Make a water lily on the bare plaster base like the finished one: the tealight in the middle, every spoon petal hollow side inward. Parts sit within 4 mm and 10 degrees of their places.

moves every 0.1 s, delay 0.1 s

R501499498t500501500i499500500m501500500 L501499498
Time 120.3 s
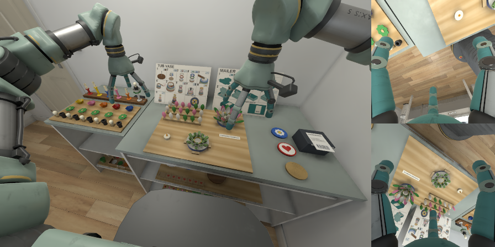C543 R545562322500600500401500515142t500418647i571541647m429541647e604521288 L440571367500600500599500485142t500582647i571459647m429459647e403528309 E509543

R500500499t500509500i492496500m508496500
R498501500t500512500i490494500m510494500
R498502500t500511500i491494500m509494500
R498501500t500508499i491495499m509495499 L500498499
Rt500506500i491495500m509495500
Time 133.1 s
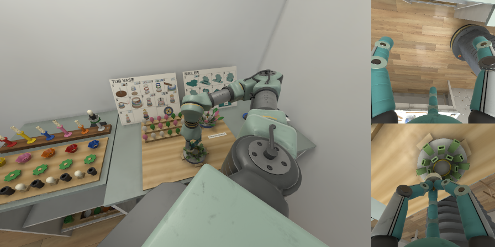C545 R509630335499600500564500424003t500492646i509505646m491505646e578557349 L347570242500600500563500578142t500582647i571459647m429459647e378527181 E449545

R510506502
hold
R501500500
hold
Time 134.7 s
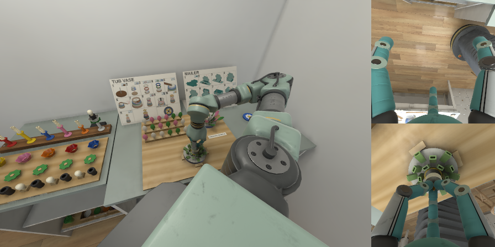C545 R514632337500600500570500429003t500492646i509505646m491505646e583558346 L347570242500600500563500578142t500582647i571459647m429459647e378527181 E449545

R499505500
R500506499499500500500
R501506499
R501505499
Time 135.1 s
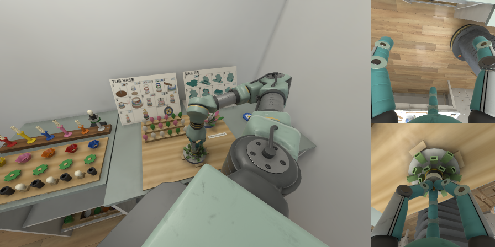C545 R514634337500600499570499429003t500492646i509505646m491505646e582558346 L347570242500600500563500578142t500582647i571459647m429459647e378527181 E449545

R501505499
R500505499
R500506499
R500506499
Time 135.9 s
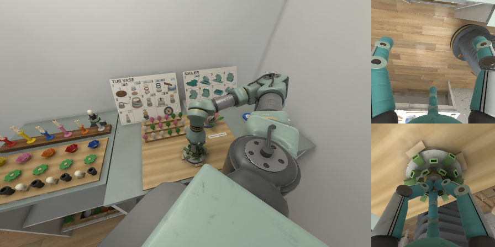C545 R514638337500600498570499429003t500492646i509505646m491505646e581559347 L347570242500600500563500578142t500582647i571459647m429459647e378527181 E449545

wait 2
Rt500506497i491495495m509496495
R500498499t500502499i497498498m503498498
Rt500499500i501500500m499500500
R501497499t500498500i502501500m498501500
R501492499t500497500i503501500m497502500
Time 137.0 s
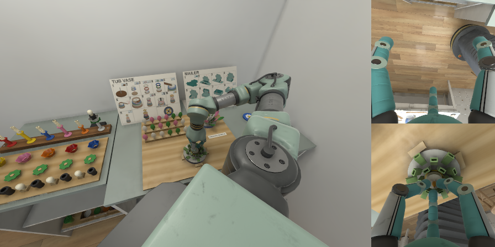C545 R514635337500600498570499429015t500485647i514508647m486508647e582559346 L347570242500600500563500578142t500582647i571459647m429459647e378527181 E449545

R492482525499514508500
R488486540498519512500
R484488553497522514500
R482491561496523515500
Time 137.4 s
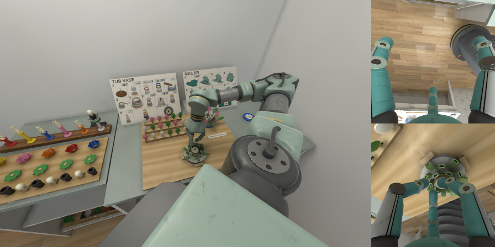C545 R511629346491600498558503419019t500483647i515509647m485509647e585558344 L347570242500600500563500578142t500582647i571459647m429459647e378527181 E449545

R482493562496523514500
R485497554495521513500
R488500543496519512500
R492504529497513509500
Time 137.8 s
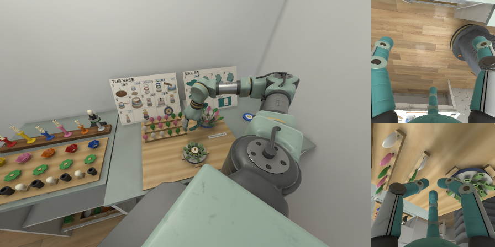C545 R505628365475597496536506407019t500483647i515509647m485509647e585557344 L347570242500600500563500578142t500582647i571459647m429459647e378527181 E449545

R495507517
R497506508500503502500
hold
hold
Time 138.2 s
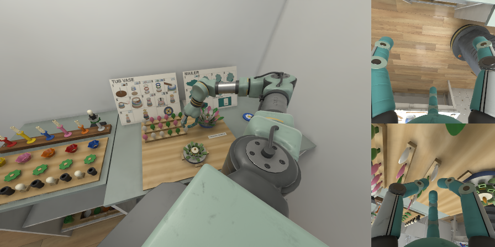C545 R502630371469595497527506404019t500483647i515509647m485509647e584558345 L347570242500600500563500578142t500582647i571459647m429459647e378527181 E449545

hold
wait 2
R501506499
R502513499
R501519499
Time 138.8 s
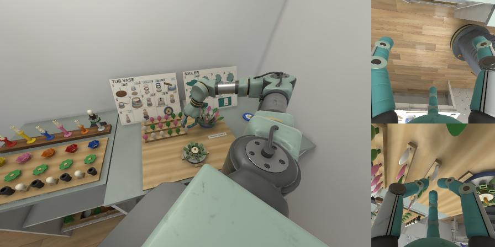C545 R502630371469595497527506404019t500483647i515509647m485509647e584558345 L347570242500600500563500578142t500582647i571459647m429459647e378527181 E449545

R501519500t500504500i496498500m503498500
R500516500t500505500i496497500m504497500
R500511500t500505500i496497500
R500506499t500505500i495497500m505497500
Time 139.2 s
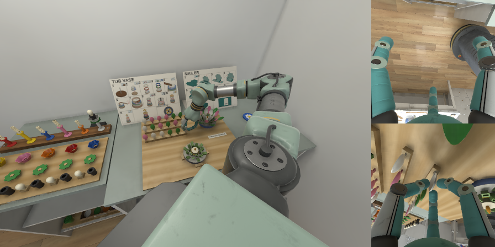C545 R503637372469595497527506404014t500485647i513508647m487508647e583558346 L347570242500600500563500578142t500582647i571459647m429459647e378527181 E449545

Rt500505500i495497500m505498500
Rt500502499i497498498m503498498
Rt500507496i492494494m509494494
Rt500511493i486491490m514491490
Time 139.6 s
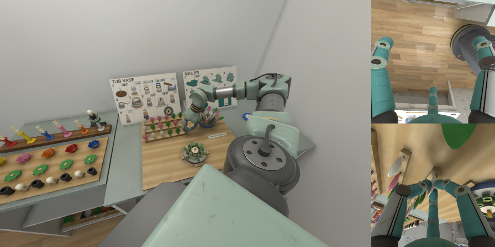C545 R503639372469595497527506404007t500488647i510506648m490506648e582559346 L347570242500600500563500578142t500582647i571459647m429459647e378527181 E449545

R500497499t500513492i486491490m514490490
R500490498i488491492
R501482497i490491493m511491492
R502477495500498500500
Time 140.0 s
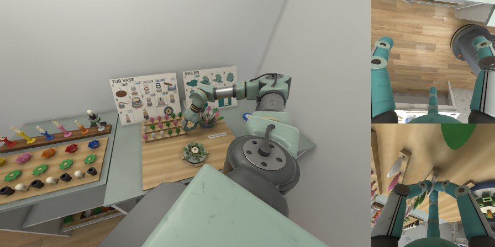C545 R503638372469595497527506404003t500489646i506506645m493505645e582559346 L347570242500600500563500578142t500582647i571459647m429459647e378527180 E449545

R505476491501494500500i491490493m511490492
R509479484502485501500
R515482476503476501500
R523484463504468502500e525502481 Le500500503
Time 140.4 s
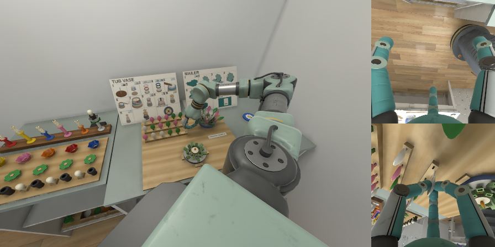C545 R504632370469595496532507406003t500489646i506505645m493505645e585558344 L347570242500600500563500578142t500582647i571459647m429459647e378527181 E449545

R531484452505462503500i492490493m510490492e533504473
R537484442506458504500e540506465
R541486437506456505500e542505459
R538488440506457505500
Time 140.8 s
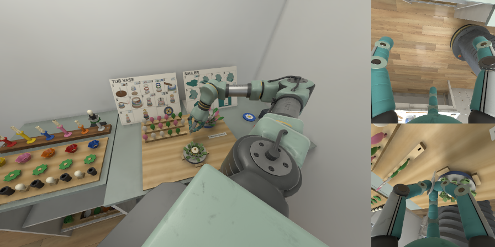C545 R513627356469595489565513425003t500488646i507505645m493505645e595558336 L347570242500600500563500578142t500582647i571459647m429459647e378527180 E449545

R533491447505461505500i492490494m509490493
R525496458504467505500
R519500469503473504500
R511505480502482503500
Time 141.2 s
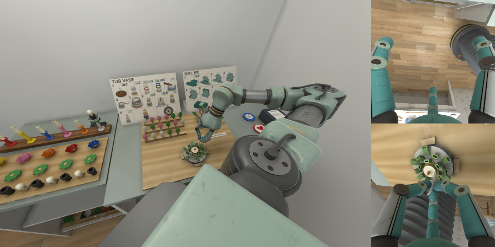C545 R524624339470594482590521461003t500488646i507505645m493505645e606559324 L347570242500600500563500578142t500582647i571459647m429459647e378527181 E449545

R505508489i493489494
R502507494
hold
Ri494490494m508490493
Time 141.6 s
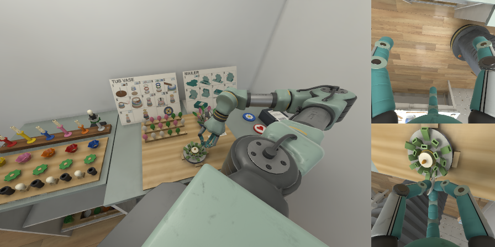C545 R526626334471593479594524476003t500488646i507504645m493504645e608558321 L347570242500600500563500578142t500582647i571459647m429459647e378527181 E449545

R500500499
hold
hold
R500499499501501500500
R500499499502503500500
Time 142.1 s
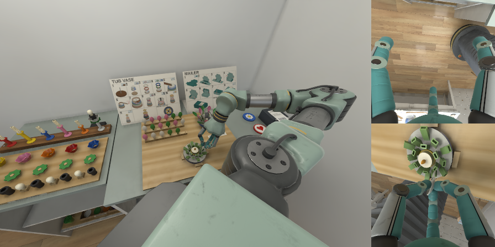C545 R526627334471593479594524476003t500488646i507504645m492504645e608558321 L347570242500600500563500578142t500582647i571459647m429459647e378527181 E449545

R500499498503505501500t500514492i495489495m507490494
R500500498503507501500e503506494
R500502497503506501500
R499504498
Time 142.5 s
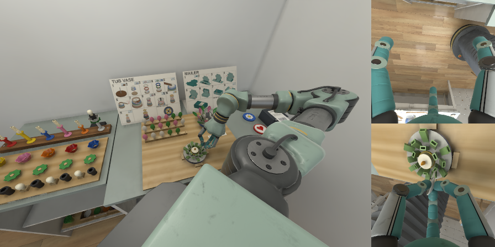C545 R526627334470594482593525472003t500488646i507504645m492504645e609558319 L347570242500600500563500578142t500582647i571459647m429459647e378527181 E449545

R499505499
R499505500
R499505500t500515492i496490495m506489494
R499506499
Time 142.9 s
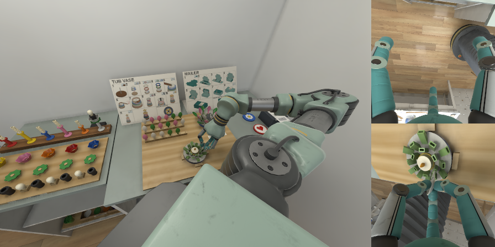C545 R526629334469594485592526470003t500488646i507504645m492504645e610560319 L347571242500600500563500578142t500582647i571459647m429459647e378527181 E449545

R500499499
R501498499
hold
hold
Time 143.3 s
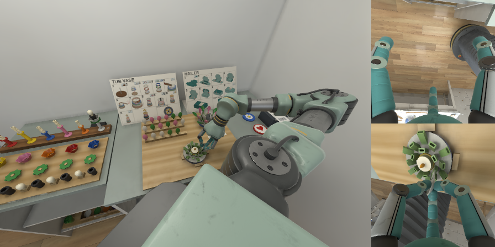C545 R526629334469594485592526470003t500488646i507504644m492504645e609560320 L347571242500600500563500578142t500582647i571459647m429459647e378527181 E449545

hold
hold
hold
R501496498
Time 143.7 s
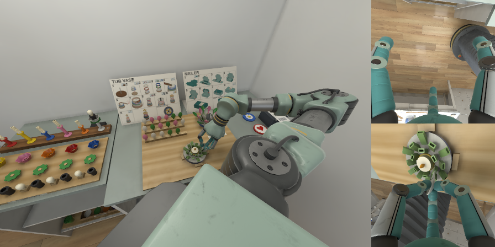C545 R526629334469594485592526470003t500488646i507504644m492504645e610560319 L347571242500600500563500578142t500582647i571459647m429459647e378527181 E449545

R502494498
R502492498
R502492499
R501494499
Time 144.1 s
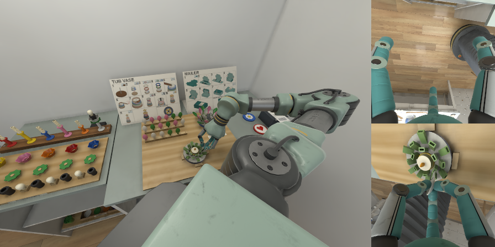C545 R526628334469594485592526470003t500488646i507504644m492504645e610559318 L347571242500600500563500578142t500582647i571459647m429459647e378527181 E449545

hold
Rt500516491i497490496
hold
hold
R500500499
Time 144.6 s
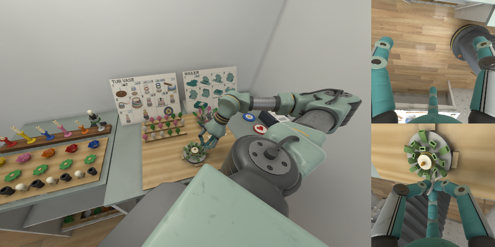C545 R526627334469594485592526470003t500488646i507504645m492504645e610559318 L347571242500600500563500578142t500582647i571459647m429459647e378527181 E449545

R500501499
R500503499500500501500
R500505499
R499505499
R499505499
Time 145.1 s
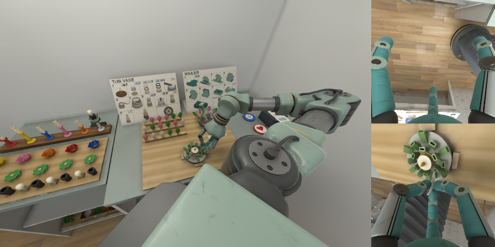C545 R526628334468594485592526470003t500488646i507504645m492504645e610559318 L347571242500600500563500578142t500582647i571459647m429459647e378527181 E449545

R499505499
R499506499
R499505499
R499505499
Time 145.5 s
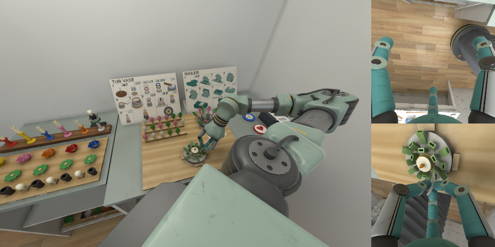C545 R526630334468593485592526470003t500488646i507504645m492504645e610559319 L347571242500600500563500578142t500582647i571459647m429459647e378527181 E449545

R499505499
R499505499
R499504500
hold
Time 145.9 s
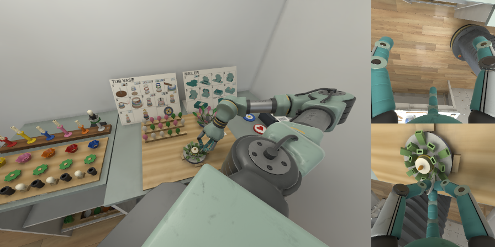C545 R525632334468593485592526470003t500488646i507504645m492504645e609559320 L347571242500600500563500578142t500582647i571459647m429459647e378527181 E449545

hold
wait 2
Rt500508496i498495499m503495498
R501498499t500501500i499500500m501500500
Rt500498500i501501500m499501500
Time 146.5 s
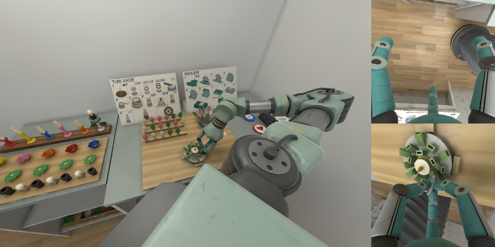C545 R525633334468593485592526470004t500487646i507504645m492504645e609560321 L347571242500600500563500578142t500582647i571459647m429459647e378527181 E449545

R501497498t500497500i503501500m497501500
R501492498t500497499i504501499m497501499
R503486498i503501500
R504478498i503501500m497501500e503501494
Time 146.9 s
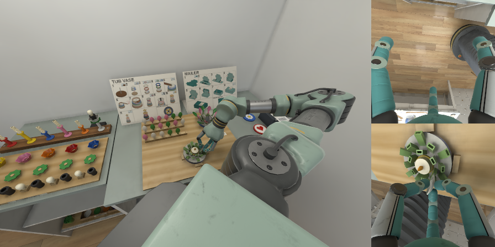C545 R525632334468593485592527470010t500484646i510506645m490505645e609559320 L347571242500600500563500578142t500582647i571459647m429459647e378527181 E449545

R504474500500501499500i503502501m497502501
R499474507500506497500t500499501i504502502m497502502
R493478516499512494500m497502502
R484483529498520491500
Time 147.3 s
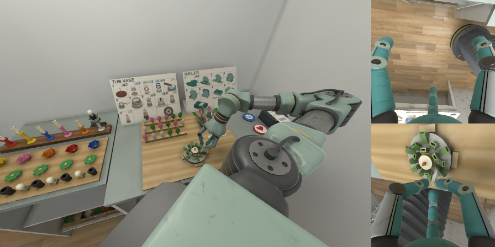C545 R526625335469594486591525467016t500483646i513508646m487507646e610559318 L347571242500600500563500578142t500582647i571459647m429459647e378528181 E449545

R477486542498526489500
R470490555499531487500i501501500m499501500
R464493565499533487500
R460498571500535487500
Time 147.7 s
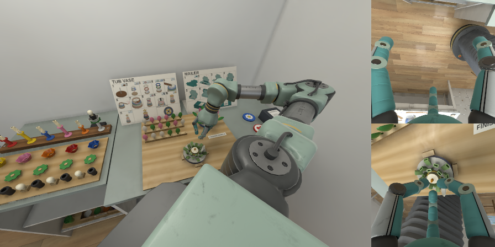C545 R519621349478597491580513442018t500482647i515508646m485508647e601558330 L347571242500600500563500578142t500582647i571459647m429459647e378528181 E449545

R458503573502535488500
R460508570503535488500
R463512564504533489500
R469514554505531491500e440499530 Le500500503
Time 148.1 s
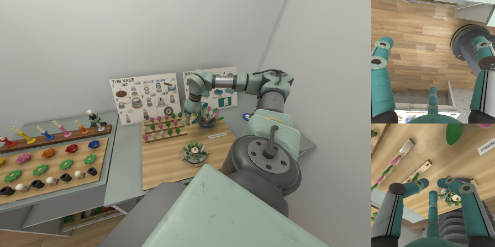C545 R506623372489599498554504416019t500482647i515509646m485509647e581556346 L347571242500600500563500578142t500582647i571459647m429459647e378527181 E449545

R476516543505526492500
R484516530504518495500
R491515518503510497500
R496511508
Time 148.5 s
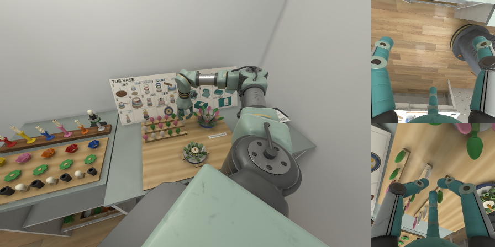C545 R499628386498600504529505404019t500482647i515509646m485509647e565556354 L347571242500600500563500578142t500582647i571459647m429459647e379527180 E449545

hold
R500501500
hold
hold
R500506499500500501500
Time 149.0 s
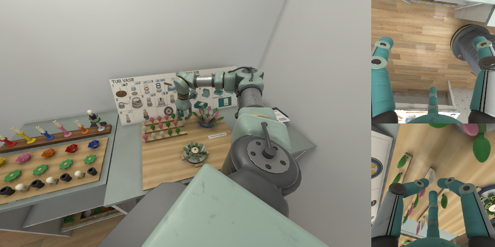C545 R498630388499600505527505404019t500482647i515509646m485509647e562557355 L347570242500600500563500578142t500582647i571459647m429459647e378527180 E449545

R500512500
R500518500
R500519500500500501500t500505500i497498500m504498500
R500516499i496498500
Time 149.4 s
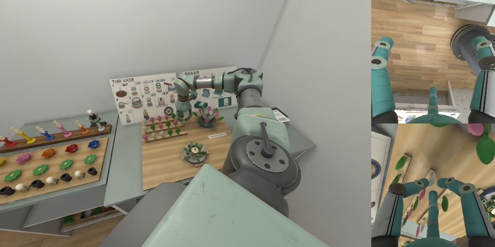C545 R498634388498600505527506404019t500482647i515509646m485509647e562558355 L347571242500600500563500578142t500582647i571459647m429459647e379527180 E449545

R500511500t500506500i496498500m505497500
Rt500506500i496497500m505497500
Rt500505500i496497500m505497500
Rt500501499i499499499m501499499
